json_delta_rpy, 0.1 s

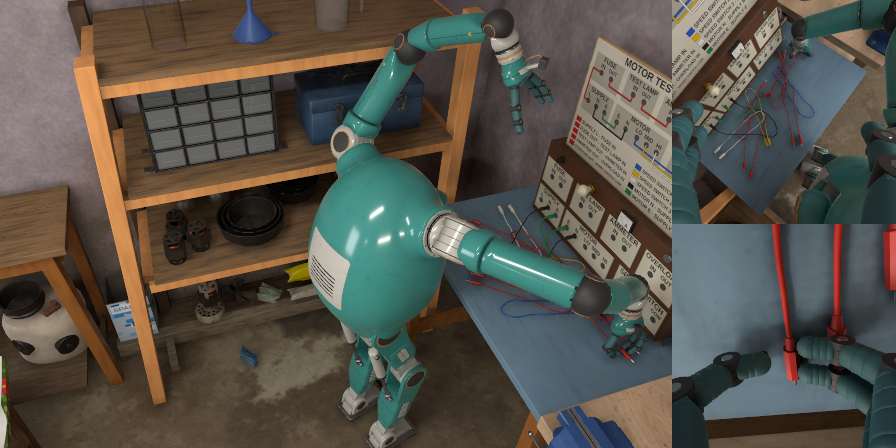R 401 -575 5, 2 -21 -98, 98 -21 6, 19, tips 0 -18 129, 12 18 130, -12 18 130. L 283 -174 612, 26 -46 -85, -93 -34 -11, 126, tips 0 75 145, 12 -74 147, -12 -74 147. Base. Camera -802 -976 1350, 40 64 -66, 84 -54 0

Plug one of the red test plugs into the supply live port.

{}
